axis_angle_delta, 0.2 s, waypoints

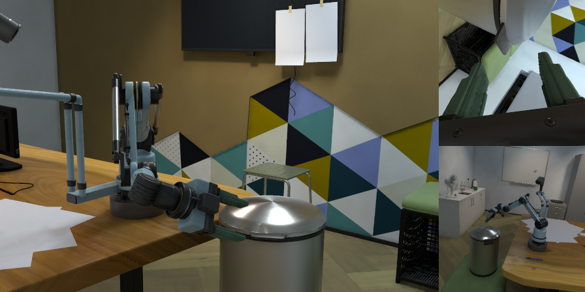R 471 -160 121, 38 83 -41, -29 53 80, 60. Camera 1048 -952 464, -61 77 -19, 78 62 1

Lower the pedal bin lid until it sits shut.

position: -0.5 -1.3 1.4; rotation: 0.13 -0.40 0.91 0.1
